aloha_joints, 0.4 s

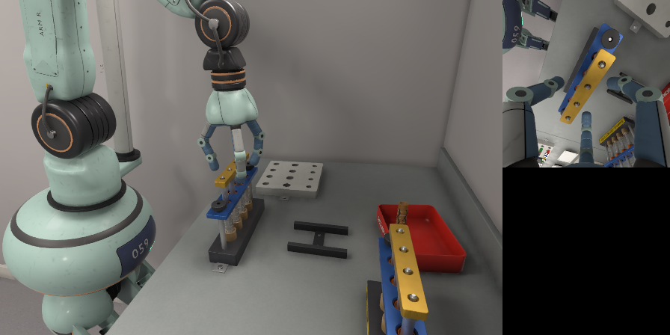R joints -1 -5 127 -1 49 5, 317 4 157, -1 -1 -100, 100 -6 -1, 73, tips 0 -46 146, 38 22 146, -38 22 146. Torso joints 255. Base. Camera 511 -525 406, -27 87 -41, 96 26 -7
[-0.018, -0.080, 2.224, -0.011, 0.850, 0.084, 0.51, 0.000, -0.046, 0.146, 0.038, 0.022, 0.146, -0.038, 0.022, 0.146, 0.255, 0.000, 0.000, 0.000]

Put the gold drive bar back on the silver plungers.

[-0.018, -0.093, 2.214, -0.011, 0.874, 0.084, 0.54, 0.000, -0.047, 0.146, 0.040, 0.023, 0.146, -0.040, 0.024, 0.146, 0.255, 0.000, 0.000, 0.000]
